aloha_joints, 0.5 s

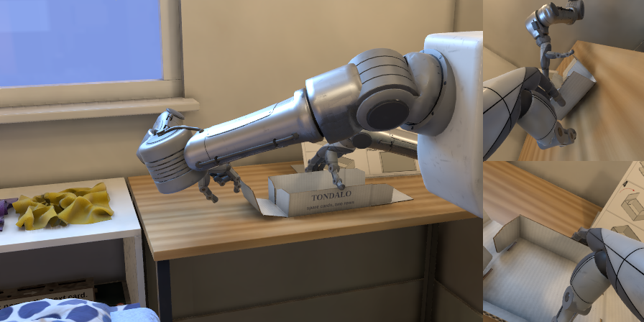R joints 47 15 -51 93 24 -81 71, 664 64 812, -10 25 -96, 99 1 -10, 104, tips 6 -40 114, 25 135 118, 6 134 121, -11 139 112. L joints 37 60 -32 76 127 -68 -96, 656 344 822, 29 -39 -87, 7 92 -39, 28, tips 14 -20 134, 17 -81 135, 6 -47 80, -11 -44 71. Torso joints 675. Base. Camera -709 713 1305, 92 -28 -27, -29 -96 -1
[0.647, 1.042, -0.559, 1.328, 2.224, -1.186, -1.684, 0.27, 0.014, -0.020, 0.134, 0.017, -0.081, 0.135, 0.006, -0.047, 0.080, -0.011, -0.044, 0.071, 0.822, 0.254, -0.891, 1.627, 0.411, -1.420, 1.245, 1.00, 0.006, -0.040, 0.114, 0.025, 0.135, 0.118, 0.006, 0.134, 0.121, -0.011, 0.139, 0.112, 0.675, 0.000, 0.000, 0.000]

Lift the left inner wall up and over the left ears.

[0.634, 1.054, -0.611, 1.426, 2.132, -1.073, -1.607, 0.27, 0.014, -0.020, 0.134, 0.016, -0.081, 0.135, 0.006, -0.047, 0.081, -0.011, -0.044, 0.072, 0.811, 0.258, -0.897, 1.636, 0.389, -1.402, 1.246, 1.00, 0.005, -0.035, 0.118, 0.024, 0.133, 0.120, 0.007, 0.133, 0.121, -0.011, 0.131, 0.120, 0.675, 0.000, 0.000, 0.000]
